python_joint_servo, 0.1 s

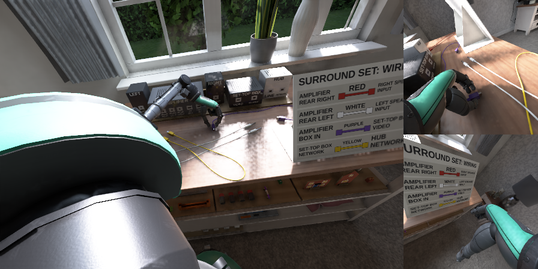R joints 49 -14 -19 107 -13 -114 15, 534 -40 258, 0 0 -100, 100 0 0, 96, tips 15 -12 123, 21 106 124, 4 106 125, -13 107 122, -28 104 102. L joints 32 54 -2 51 94 -89 -62, 459 504 30, -18 -32 -93, -80 60 -5, 21, tips 15 -29 124, 24 -65 125, 6 -65 125, -10 -41 66, -21 -39 59. Torso joints 225. Base. Head 52 40. Camera 116 67 518, 38 60 -70, 77 -62 -11
right.servo_j([0.861, -0.238, -0.335, 1.861, -0.219, -1.997, 0.268])
right.gripper.move(0.096)
right.move_thumb(0.015, -0.012, 0.123)
right.move_index(0.021, 0.106, 0.124)
right.move_middle(0.004, 0.106, 0.125)
right.move_ring(-0.013, 0.107, 0.122)
right.move_little(-0.028, 0.104, 0.102)
left.servo_j([0.558, 0.948, -0.036, 0.885, 1.644, -1.551, -1.078])
left.gripper.move(0.021)
left.move_thumb(0.015, -0.029, 0.124)
left.move_index(0.024, -0.065, 0.125)
left.move_middle(0.006, -0.065, 0.125)
left.move_ring(-0.010, -0.041, 0.066)
left.move_little(-0.021, -0.039, 0.059)
torso.move(0.225)
base.move(0.000, 0.000, 0.000)
head.move(0.900, 0.693)

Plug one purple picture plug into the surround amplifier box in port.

left.servo_j([0.557, 0.932, -0.038, 0.863, 1.641, -1.540, -1.103])
left.move_middle(0.006, -0.064, 0.125)
left.move_little(-0.021, -0.039, 0.060)
